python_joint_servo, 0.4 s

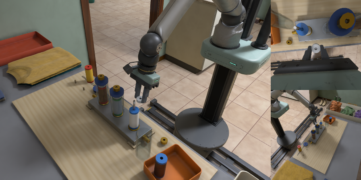R joints 3 50 6 74 -7 46 7, 713 5 135, 18 -1 -98, -3 -100 0, 29. Torso joints 580. Base. Camera 1174 450 688, -54 -56 -63, -73 69 1
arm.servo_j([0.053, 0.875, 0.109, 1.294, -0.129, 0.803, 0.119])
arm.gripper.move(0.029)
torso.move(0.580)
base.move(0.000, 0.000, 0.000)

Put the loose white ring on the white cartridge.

arm.servo_j([0.004, 0.944, 0.111, 0.938, -0.121, 1.091, 0.128])
arm.gripper.move(0.020)
